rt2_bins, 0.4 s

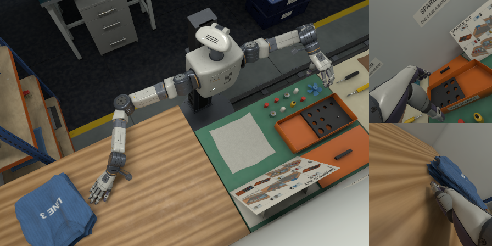R 355 -829 773, 5 -15 -99, 36 -92 16, 29, tips 55 104 74, 26 141 100, 4 153 102, -17 145 98, -39 120 89. L 437 356 1053, 34 2 -94, -94 -5 -34, 96, tips 15 12 123, 21 -105 124, 4 -107 126, -12 -107 122, -27 -101 104. Base. Camera 817 -552 2201, -39 17 -91, 47 88 -4

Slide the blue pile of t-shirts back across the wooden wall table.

0 130 118 128 128 128 128 179 128 128 128 128 128 128 128 128 128 128 128 128 128 128 128 128 128 128 128 128 128 0 128 128 128 128 128 128 128 128 128 128 128 128 128 128 128 128 128 128
